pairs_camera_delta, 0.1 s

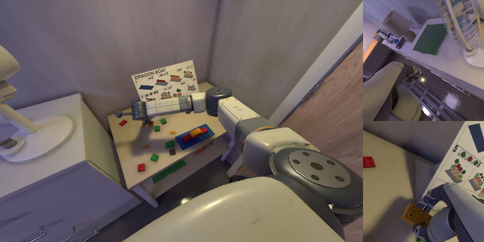R -200 11 721, 0 66 75, -11 -75 66, 26, tips 15 26 124, 24 66 125, 7 67 125, -10 41 57, -22 41 52. L -344 23 87, -1 71 70, 100 -2 4, 96, tips 15 12 123, 21 -106 124, 4 -106 125, -13 -107 122, -28 -104 102. Base. Head -29 48. Camera 602, 0 -67 -74

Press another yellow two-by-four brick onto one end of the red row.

R: position x=+52 y=+12 z=-18 rotation rx=-0.5 ry=-3.7 rz=-4.1 grip=-15 thumb thumb_x=+3 thumb_y=+25 thumb_z=-9 index index_x=-2 index_y=-13 index_z=-4 middle middle_x=-1 middle_y=-13 middle_z=-5 ring ring_x=-1 ring_y=+1 ring_z=-1 little little_x=+0 little_y=+0 little_z=+0 | L: position x=+0 y=+0 z=+0 | base forward=+0 left=+0 turn_left=+0.0 | head pan=+0.1 tilt=+0.0
